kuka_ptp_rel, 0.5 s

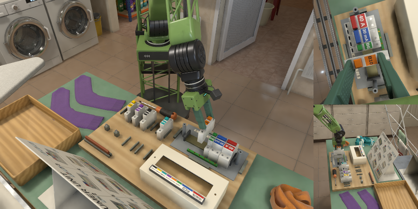R joints -9 36 103 35 29 105, 882 195 152, 22 32 -92, 82 -57 0, 43. Torso joints 581. Base. Camera 1437 62 720, -75 -5 -66, -4 100 -3

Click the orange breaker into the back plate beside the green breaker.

PTP_REL {A1 -0.32, A2 2.11, A3 0.65, A4 3.22, A5 -2.31, A6 -3.34}
GRIP(34.3)
